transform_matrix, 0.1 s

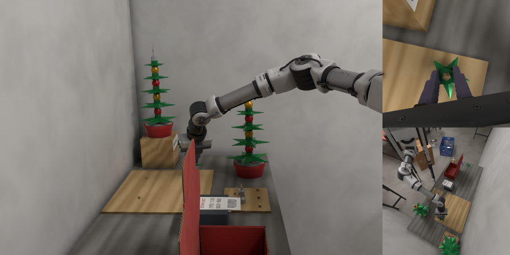R 965 43 56, 46 -18 -87, -38 -93 0, 25. Base. Camera -64 919 512, 74 -63 -24, -66 -75 -4
matrix: 0.805 -0.378 0.458 0.965 -0.330 -0.926 -0.184 0.043 0.493 -0.003 -0.870 0.056; gripper: 0.025
base: 0.000 0.000 0.000

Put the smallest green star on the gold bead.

matrix: 0.849 -0.214 0.483 0.954 -0.188 -0.977 -0.104 0.034 0.494 -0.003 -0.869 0.111; gripper: 0.016
